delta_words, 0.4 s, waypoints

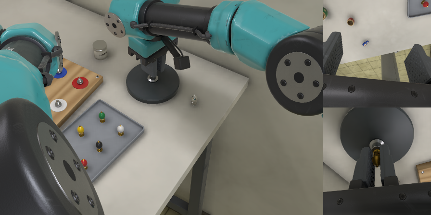R -9 784 773, -1 100 0, -71 0 -71, 12. L -233 642 457, 0 100 0, 87 0 50, 94. Camera 1621, 1 77 64, 100 -1 0

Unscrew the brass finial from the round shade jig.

R up 2 ccw 49 close 6
